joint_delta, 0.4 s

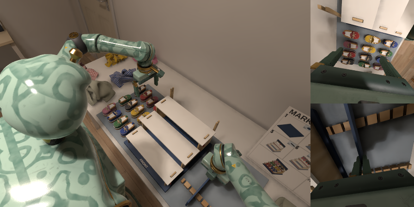R joints 98 53 -108 111 -124 85 35, 461 -255 60, 0 0 -100, 0 -100 0, 5. L joints 113 44 -99 103 131 -106 1, 505 209 210, 0 0 -100, -100 0 0, 110. Torso joints 264. Base. Camera 145 -281 799, 42 50 -76, 75 -66 -2

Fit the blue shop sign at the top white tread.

R541510511519519544481495 L500500500501500500500500
